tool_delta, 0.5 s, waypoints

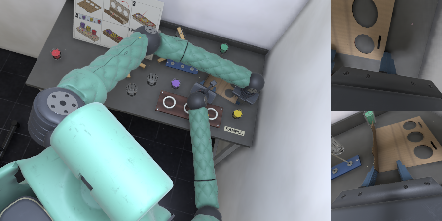R 354 1333 667, 42 60 68, 85 -1 -52, 54. L 504 1337 592, 0 100 0, 84 0 -54, 0. Base. Camera 1349, 10 93 37, 99 -10 0

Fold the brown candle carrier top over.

R493502505501498501499 L501491499500485500500 B500500499
